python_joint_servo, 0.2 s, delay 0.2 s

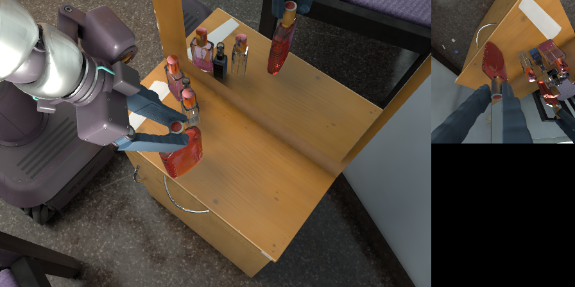R joints -20 18 24 23 21 4 -95, 645 140 163, 34 41 -85, -76 65 0, 25. Torso joints 159. Camera 876 -36 729, -25 31 -92, 78 63 0
arm.servo_j([-0.352, 0.314, 0.427, 0.408, 0.363, 0.078, -1.652])
arm.gripper.move(0.025)
torso.move(0.159)

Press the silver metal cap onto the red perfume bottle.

arm.servo_j([-0.355, 0.316, 0.427, 0.407, 0.362, 0.078, -1.649])
arm.gripper.move(0.000)
